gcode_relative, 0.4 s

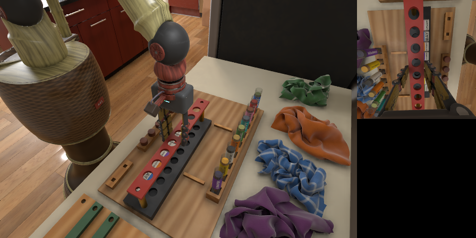R 610 -173 132, 0 -1 -100, -98 20 0, 43. Camera 759 -543 595, -25 67 -70, 95 31 -4

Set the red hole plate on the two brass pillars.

G91 G1 X-0.7 Y1.0 Z-5.0 A0.7 B-0.1 C0.0 S34.1
